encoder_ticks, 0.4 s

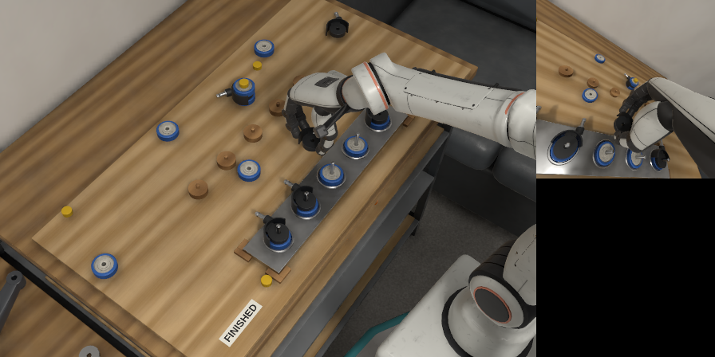R joints 6 -11 128 -11 30 -3, 546 -33 111, 0 0 -100, 99 -14 0, 43, tips 21 34 177, 33 98 178, 9 99 178, -14 61 79, -31 59 72. Torso joints 379. Base. Camera 5 650 1190, 40 -41 -82, -72 -69 -1
2114,1918,3509,1923,2391,2013,43,21,34,177,33,98,178,9,99,178,-14,61,79,-31,59,72,379,0,0,2048

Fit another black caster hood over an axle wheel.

2210,1927,3495,2216,2446,1523,28,22,49,174,33,91,177,8,90,175,-14,62,79,-30,59,72,379,0,0,2048
